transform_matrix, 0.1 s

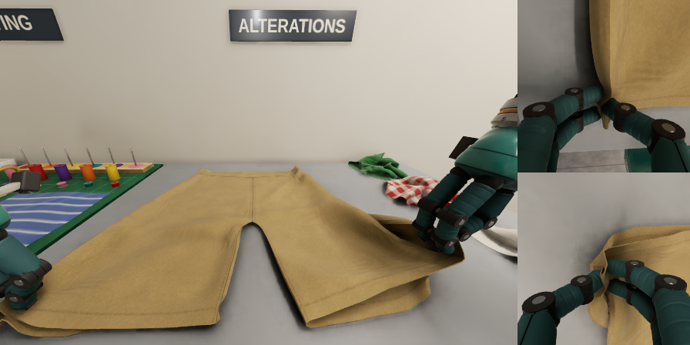R 376 -250 830, -4 28 -96, -18 94 28, 0, tips 0 -6 142, 12 9 144, -12 11 145. L 321 275 793, 0 -11 -99, 1 -99 11, 0, tips 0 6 142, 12 -8 145, -12 -9 145. Base. Head 0 23. Camera 195 0 1004, 92 0 -39, 0 -100 0
right matrix: -0.982 -0.185 -0.039 0.376 -0.189 0.942 0.277 -0.250 -0.014 0.279 -0.960 0.830; gripper: 0.000; thumb: 0.000 -0.006 0.142; index: 0.012 0.009 0.144; middle: -0.012 0.011 0.145
left matrix: 1.000 0.007 0.003 0.321 0.007 -0.994 -0.110 0.275 0.002 0.110 -0.994 0.793; gripper: 0.000; thumb: 0.000 0.006 0.142; index: 0.012 -0.008 0.145; middle: -0.012 -0.009 0.145
base: 0.000 0.000 0.000
head: -0.002 0.400

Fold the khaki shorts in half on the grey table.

right matrix: -0.989 -0.137 -0.045 0.372 -0.144 0.911 0.385 -0.262 -0.012 0.388 -0.922 0.854; thumb: 0.000 0.012 0.132; index: 0.012 -0.006 0.137; middle: -0.012 -0.005 0.138
left matrix: 1.000 0.007 0.003 0.322 0.007 -0.991 -0.137 0.279 0.002 0.137 -0.991 0.800; thumb: 0.000 -0.013 0.131; index: 0.012 0.008 0.137; middle: -0.012 0.008 0.137
